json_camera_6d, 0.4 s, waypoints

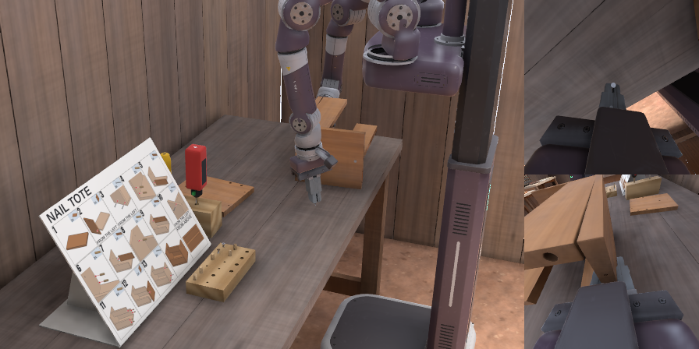R 171 -144 2271, -27 68 -68, -96 -12 26, 20. L 138 58 1891, 14 88 46, 91 -30 30, 3. Base. Camera 1663, 0 -91 -42
{"right": {"position": [0.171, -0.144, 2.271], "rotation": [-0.099, -0.720, -0.687, -0.957, -0.121, 0.264], "gripper": 0.020}, "left": {"position": [0.138, 0.058, 1.891], "rotation": [-0.399, -0.375, 0.837, 0.906, -0.302, 0.296], "gripper": 0.003}, "base": [0.000, 0.000, 0.000]}

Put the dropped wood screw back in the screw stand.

{"right": {"position": [0.171, -0.144, 2.271], "rotation": [-0.098, -0.715, -0.692, -0.958, -0.121, 0.260], "gripper": 0.000}, "left": {"position": [0.120, 0.037, 1.880], "rotation": [-0.183, -0.754, 0.631, 0.982, -0.164, 0.090], "gripper": 0.000}, "base": [0.000, 0.000, 0.000]}
